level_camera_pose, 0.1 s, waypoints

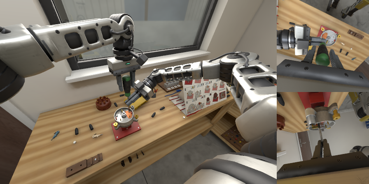R -51 325 331, -74 43 -53, 58 0 -81, 6. L -50 226 332, 0 100 0, -82 0 -57, 46. Base. Head -27 38. Camera 506, 0 61 79, 100 0 0
R487581333426543447558500419006 L488556333500600500418500443046 B500500500 E500500

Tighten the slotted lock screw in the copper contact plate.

R487581333427543447558499419007 L488556333500600500436500423046
